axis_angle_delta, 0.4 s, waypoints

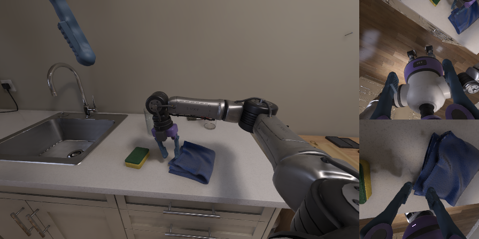R 470 -317 56, -16 -10 -98, -82 -53 19, 33. L 307 -32 416, 0 0 -100, 0 -100 0, 100. Camera 110 -59 419, 69 -58 -44, -64 -77 0

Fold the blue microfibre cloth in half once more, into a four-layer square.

right position: -0.2 -0.3 -2.9; rotation: -0.54 0.84 -0.01 6.5; gripper: 2.4
left position: 0.0 0.0 0.1
